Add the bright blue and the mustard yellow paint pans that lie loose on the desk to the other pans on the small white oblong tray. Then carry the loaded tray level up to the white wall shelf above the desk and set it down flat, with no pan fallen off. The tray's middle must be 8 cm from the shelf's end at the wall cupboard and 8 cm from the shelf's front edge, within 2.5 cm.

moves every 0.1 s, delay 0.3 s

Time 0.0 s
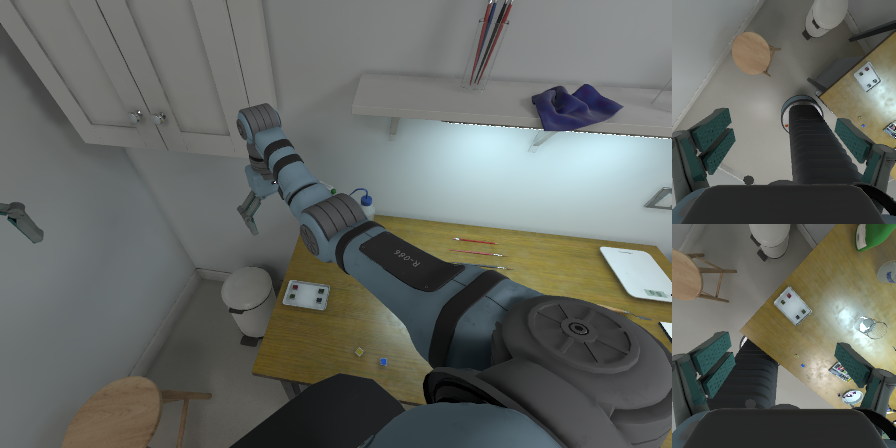C545 R467614372500600500581500559120e501574325 L381574310500600500581500559120e416527262

hold
R502503500500499501500
R504509499500499503500
R508520499500498507500
R514531498500496511488
R520539496500494514500
R525547494501492517482
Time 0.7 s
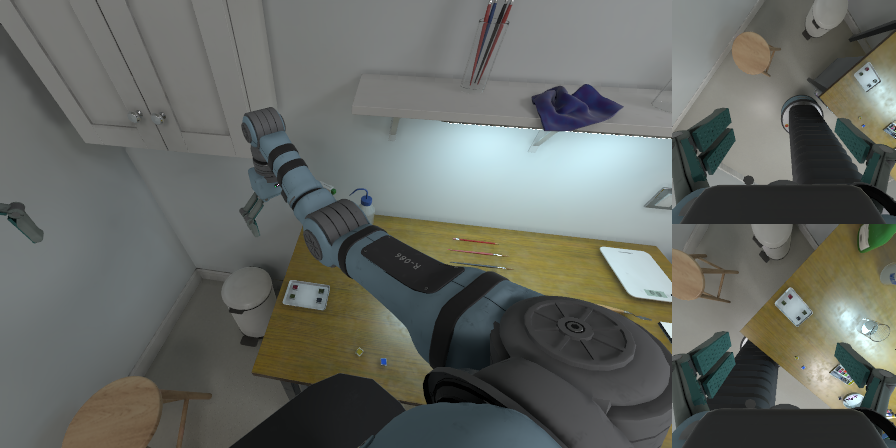C545 R469618372495600500580504560120e504580325 L381574310500600500581500559120e416528262

R529549490501490517500
R532547486502490517481
R534544482503489516500
R534540479504488515480
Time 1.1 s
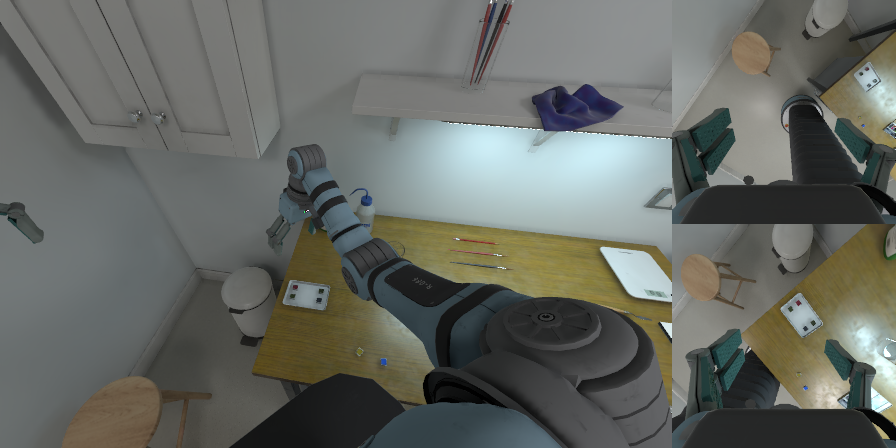C545 R476633370476597500572518567096e517596322 L381574310500600500581500559120e416528262

R537538475504488513500
R538534472504488511480
R540532470505487510500
R541530468506487509480
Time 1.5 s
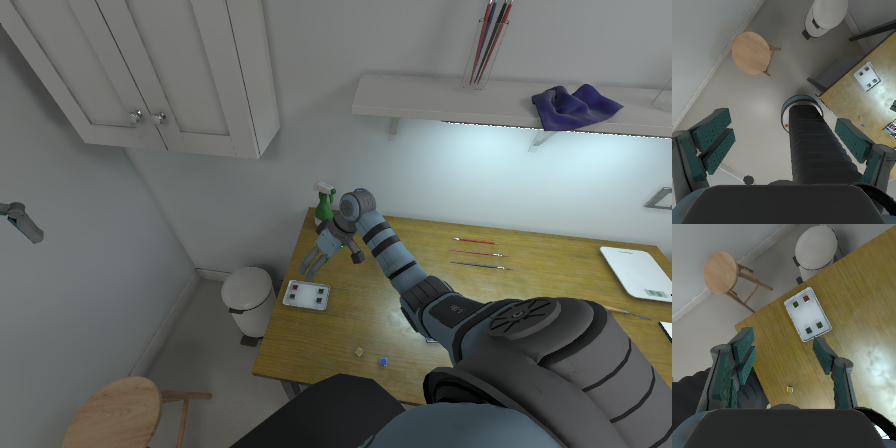C545 R490651362455589499555528579068e543611313 L381574310500600500581500559120e415528262

R541527467505488506500
R541526465505488504490
R541526465505488503500
R540525465505489502500
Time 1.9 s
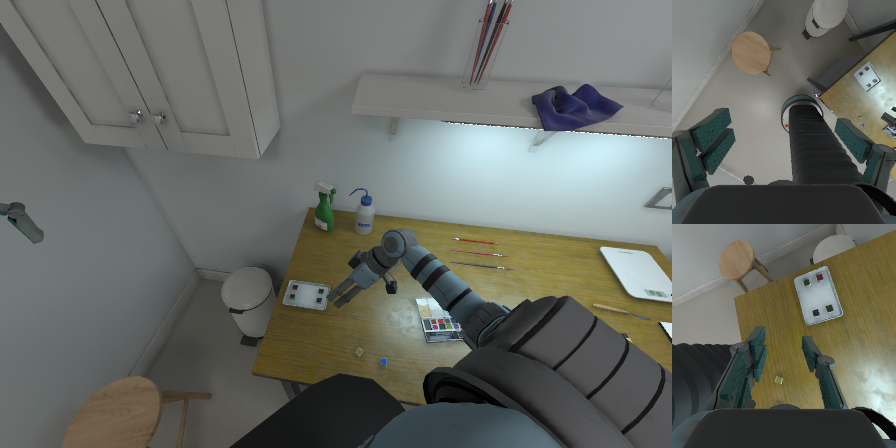C545 R509665348444583497534527590041e573612299 L381574310500600500581500559120e415528262

R540527466504490501500
R540530467503491499500
R537530471503493498500
R531527476502495498500
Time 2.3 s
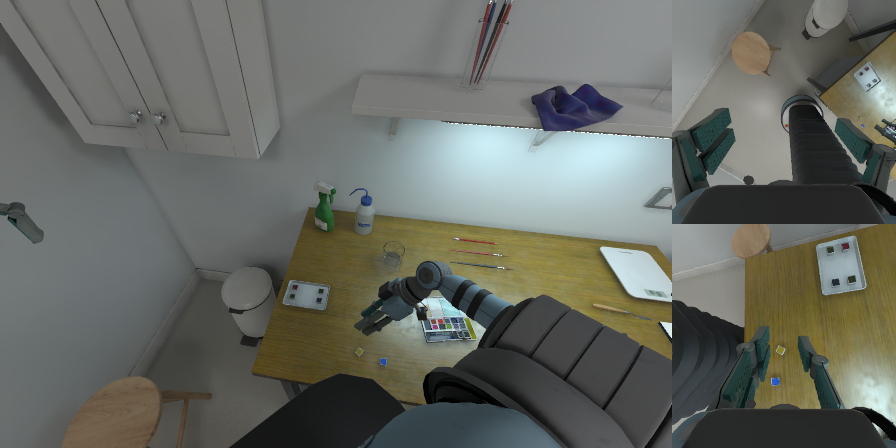C545 R524675335442581495520521596037e585608292 L381574310500600500581500559120e415528262

R523522483501497498500
R515515489501498498500
R508509494
R503504498
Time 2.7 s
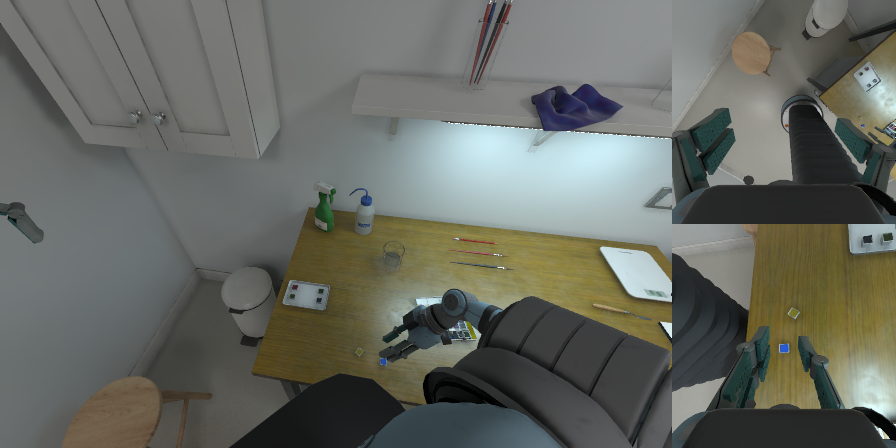C545 R539688323443582492511517598037e591605283 L381574310500600500581500559120e415528262

hold
R500500500
hold
hold
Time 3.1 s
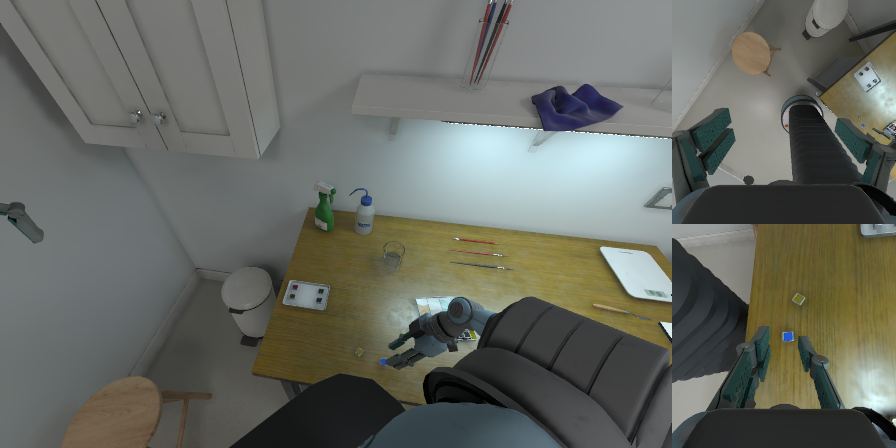C545 R541690322444583492510516598037e591606282 L381574310500600500581500559120e415528262

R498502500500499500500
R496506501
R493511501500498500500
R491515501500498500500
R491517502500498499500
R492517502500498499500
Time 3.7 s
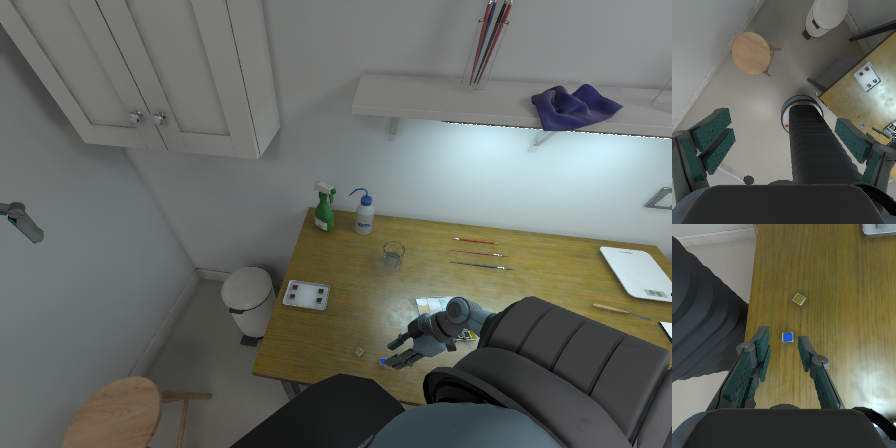C545 R540692322444583492509516598037e588609282 L381574310500600500581500559120e415528262

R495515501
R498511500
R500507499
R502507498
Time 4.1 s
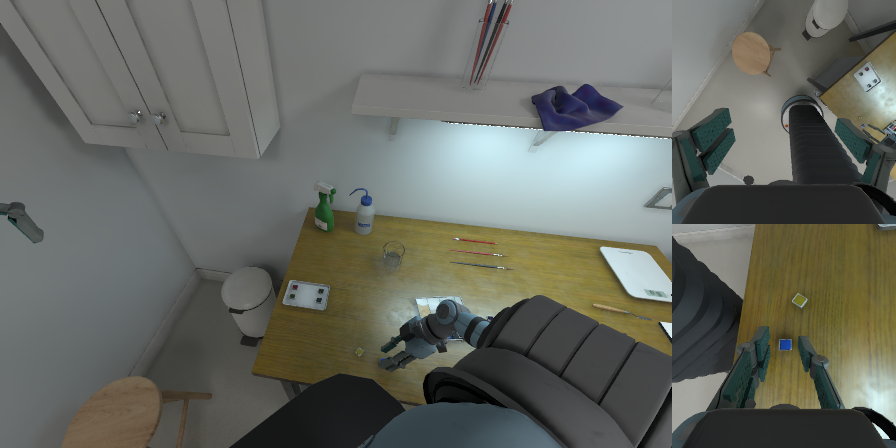C545 R536699323444582490506516598037e580614284 L381574310500600500581500559120e415528262

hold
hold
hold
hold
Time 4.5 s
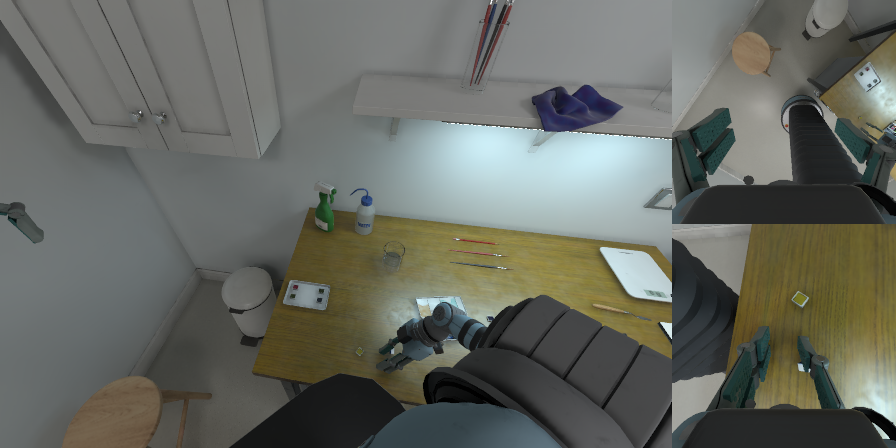C545 R536702323445583490506516599037e579615285 L381574310500600500581500559120e416528263

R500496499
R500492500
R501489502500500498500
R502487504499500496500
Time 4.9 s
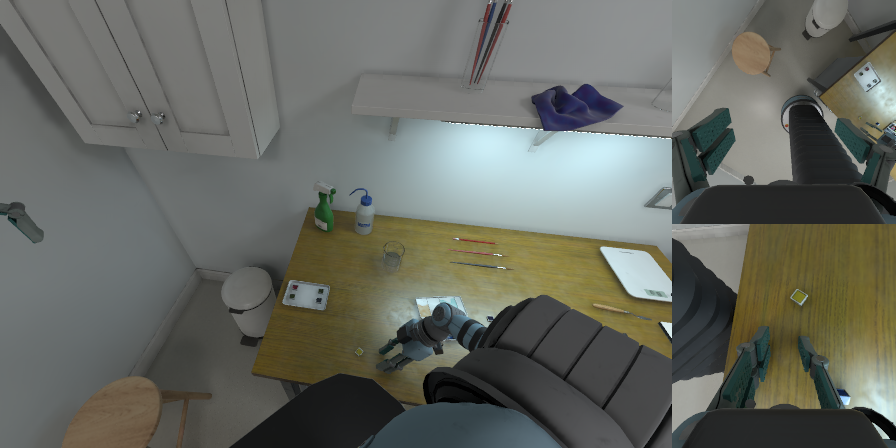C545 R536702323445583490506516599037e578615284 L381574310500600500581500559120e415528262

R505488507498500493500
R506490510498500489497
R507494512498500485500
R507498512498500483500
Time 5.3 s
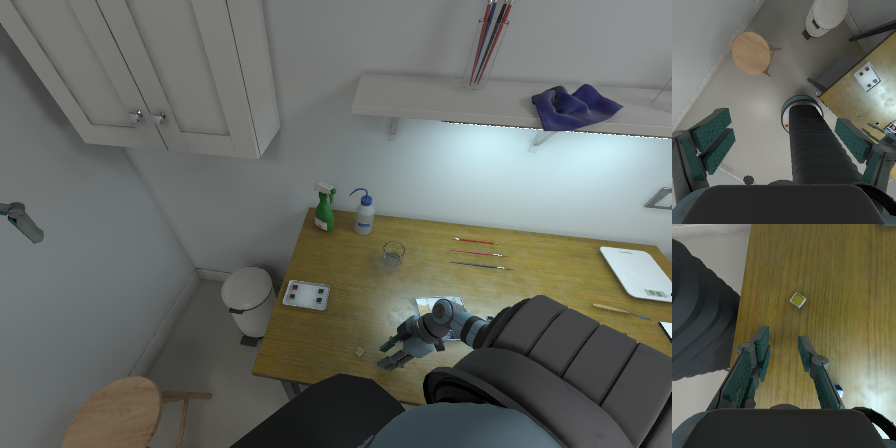C545 R537697324449585489507516598037e582612284 L381574310500600500581500559120e415528262

R507499512498501482500
R507499512499501481497
R507499512500500481500
R506499511500500481500
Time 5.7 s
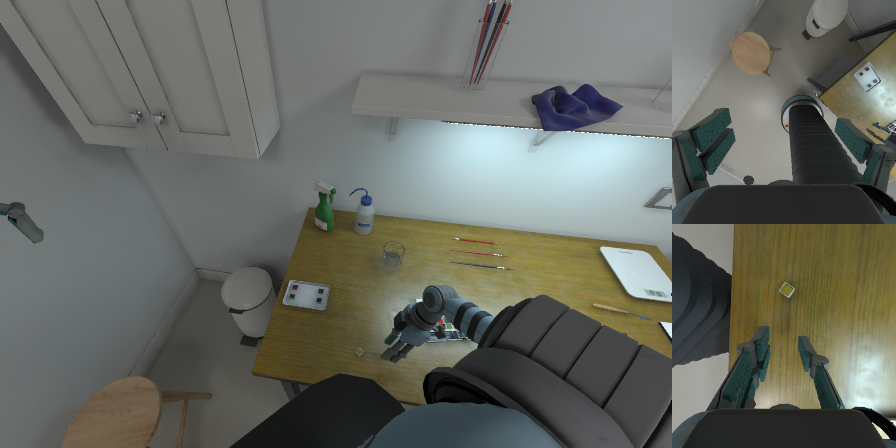C545 R540695329468594487511517598034e579613288 L381574310500600500581500559120e415528262

R506498511501500480500
R506498510502500480500
R506498510502500481500
R505498509503500481500
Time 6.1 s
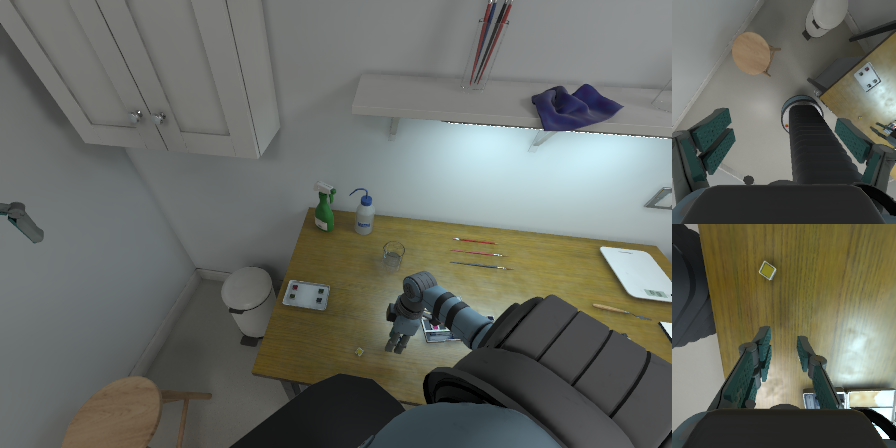C545 R543694334494599487516514598034e570617291 L381574310500600500581500559120e415528262

R504498507503500483500
R503498506503500486500
R502499504502500489500
R501499502502500493500
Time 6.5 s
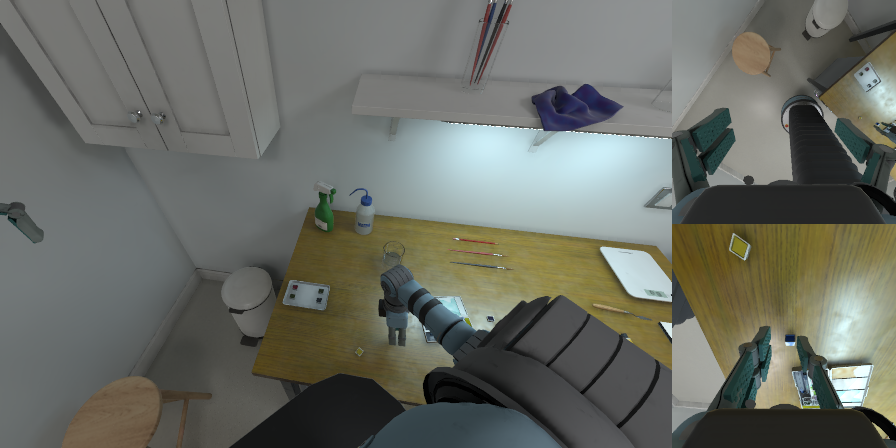C545 R545693338520598490519506598034e560620292 L381574310500600500581500559120e416528262

hold
R500500500
hold
hold
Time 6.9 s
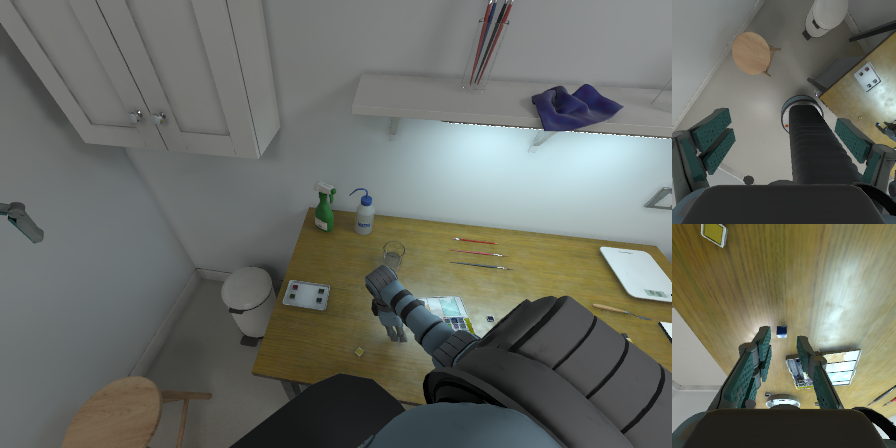C545 R546693340533594493519500598034e555621293 L381574310500600500581500559120e416528262

hold
R500503499500498499500
R501507498500497499500
R501512497500496500500
R501514496500495500500
